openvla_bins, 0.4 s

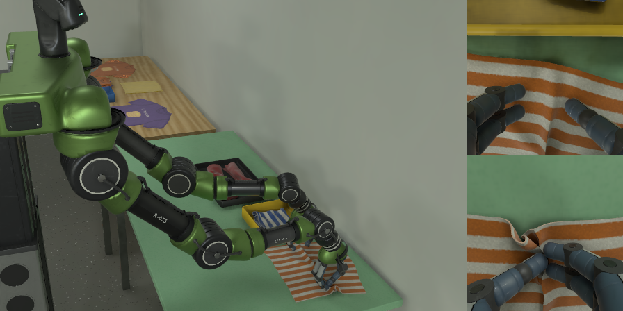R 286 394 1530, -8 91 41, -94 6 -33, 0, tips 0 -6 142, 12 7 144, -12 7 144. L 225 300 1695, -6 91 42, 95 -7 30, 39, tips 0 29 146, 12 -28 146, -12 -28 146. Base. Camera 1014, 3 -90 -43

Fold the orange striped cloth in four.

128 128 128 128 128 128 0 128 128 128 128 128 128 128 128 128 134 132 130 127 130 128 81 128 128 128 128 128 128 128 128 128 128 128 128
